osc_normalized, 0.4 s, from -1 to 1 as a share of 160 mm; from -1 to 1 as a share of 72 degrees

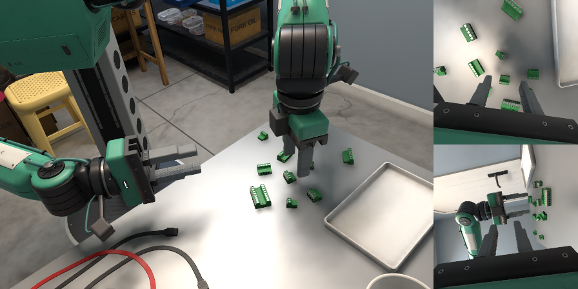R 547 424 114, -19 98 1, -1 0 -100, 29. L 498 601 49, -1 -1 -100, 96 26 -1, 49. Camera 939 515 473, -76 -9 -64, -2 99 -12

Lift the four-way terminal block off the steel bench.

[0.003, 0.001, -0.001, 0.000, 0.000, 0.000, 0.47, -0.007, 0.005, -0.028, 0.000, 0.000, 0.000, 0.11]
